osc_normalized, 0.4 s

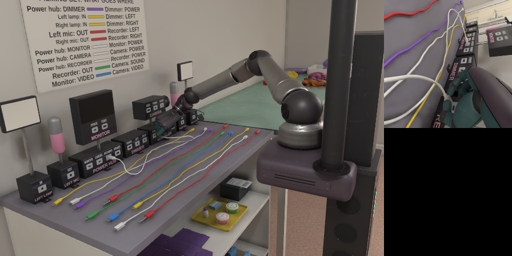R 712 -119 37, 57 3 -82, 0 100 3, 2, tips 17 34 106, 18 58 108, 7 45 62, -10 43 56, -22 42 51. Base. Camera -195 988 519, 53 -80 -30, -84 -54 -5

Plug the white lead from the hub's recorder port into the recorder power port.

[0.053, 0.004, 0.003, 0.011, 0.008, 0.013, 1.00, 0.000, 0.000, 0.000, 0.000, 0.000, 0.000, 0.000, 0.000, 0.000, 0.000, 0.000, 0.000, 0.000, 0.000, 0.000, 0.000, 0.000, 0.000]
